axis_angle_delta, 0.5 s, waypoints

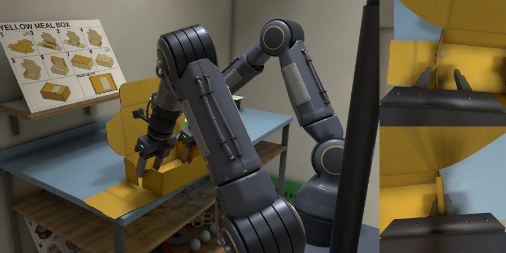R 556 -248 844, 37 -3 -93, -9 -100 0, 9. L 528 -22 887, 37 -3 -93, -9 -100 0, 56. Base. Camera -161 714 1346, 56 -77 -31, -81 -59 1

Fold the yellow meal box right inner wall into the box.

right position: -1.3 0.7 -0.2; rotation: 0.02 -0.07 1.00 4.1; gripper: 0.0
left position: -3.0 5.6 3.0; rotation: -0.88 0.48 0.02 9.5
base: 0.0 0.0 0.0
